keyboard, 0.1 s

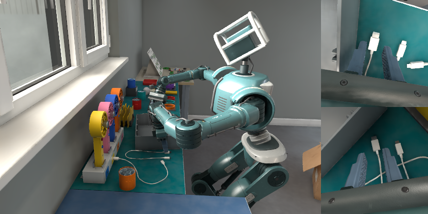R -37 568 1484, -31 81 -49, -86 -1 51, 28. L 37 599 1089, 21 97 10, 0 10 -99, 28. Base. Camera 631, 1 34 94, 100 -2 0

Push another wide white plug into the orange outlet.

L> d1 f3 w1
